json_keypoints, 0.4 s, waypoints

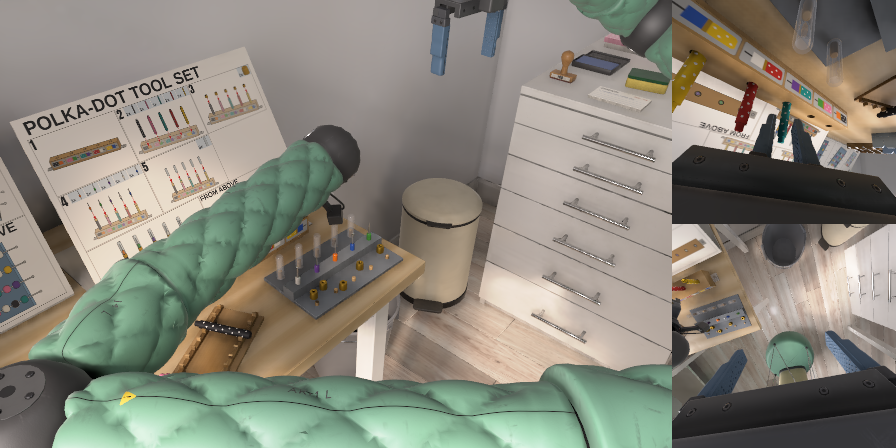R 636 -80 308, 0 0 -100, 0 -100 0, 110. L 764 268 74, 56 42 -72, -60 80 0, 23. Camera 108 635 620, 61 -53 -59, -65 -76 1
{"right": {"points": [636.4, -80.0, 428.2, 636.2, -15.3, 308.0, 636.2, -145.3, 308.3]}, "left": {"points": [697.3, 218.3, 159.6, 751.6, 285.4, 73.6, 777.1, 251.3, 73.6]}}

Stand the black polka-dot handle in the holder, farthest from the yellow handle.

{"right": {"points": [636.3, -80.2, 428.1, 636.2, -15.4, 308.0, 636.2, -145.4, 308.2]}, "left": {"points": [720.5, 240.7, 236.9, 746.6, 287.2, 127.3, 771.7, 252.7, 126.9]}}
